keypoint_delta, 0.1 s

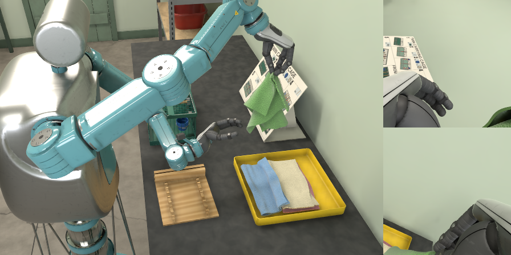R 232 515 951, 4 100 0, 99 -4 -14, 0, tips 14 37 124, 21 49 125, 5 48 126. L 144 773 1016, 89 -36 -27, -29 0 -96, 46, tips 15 -16 125, 21 -77 125, 4 -77 125. Base. Camera 1855, 0 60 80, 100 1 0

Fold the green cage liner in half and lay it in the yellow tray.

R500504500499500499498500497t506535482i497477488m500489493 L494501482512498524498497519t501500499i500500500m500500500 B500500500
